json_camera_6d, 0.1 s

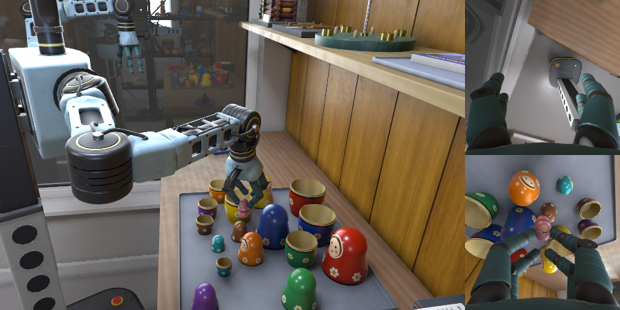R 35 105 859, 9 78 62, -92 -18 36, 17, tips 19 -16 131, 19 17 131, -19 11 129, -19 -11 129. L -396 -340 1331, -2 91 41, 58 35 -74, 112, tips 19 66 131, 19 -66 131, -19 -66 131, -19 66 131. Base. Camera 588, 2 -91 -41
{"right": {"position": [0.035, 0.105, 0.859], "rotation": [-0.390, 0.596, -0.702, -0.917, -0.179, 0.357], "gripper": 0.017, "thumb": [0.019, -0.016, 0.131], "index": [0.019, 0.017, 0.131], "middle": [-0.019, 0.011, 0.129], "ring": [-0.019, -0.011, 0.129]}, "left": {"position": [-0.396, -0.340, 1.331], "rotation": [0.815, -0.221, 0.536, 0.579, 0.349, -0.736], "gripper": 0.112, "thumb": [0.019, 0.066, 0.131], "index": [0.019, -0.066, 0.131], "middle": [-0.019, -0.066, 0.131], "ring": [-0.019, 0.066, 0.131]}, "base": [0.000, 0.000, 0.000]}

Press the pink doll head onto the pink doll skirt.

{"right": {"position": [0.009, 0.146, 0.815], "rotation": [-0.390, 0.588, -0.708, -0.917, -0.183, 0.354], "gripper": 0.002, "thumb": [0.019, -0.012, 0.130], "index": [0.019, 0.011, 0.128], "middle": [-0.019, 0.011, 0.129], "ring": [-0.019, -0.011, 0.129]}, "left": {"position": [-0.396, -0.340, 1.332], "rotation": [0.815, -0.221, 0.536, 0.579, 0.350, -0.736], "gripper": 0.112, "thumb": [0.019, 0.066, 0.131], "index": [0.019, -0.066, 0.131], "middle": [-0.019, -0.066, 0.131], "ring": [-0.019, 0.066, 0.131]}, "base": [0.000, 0.000, 0.000]}
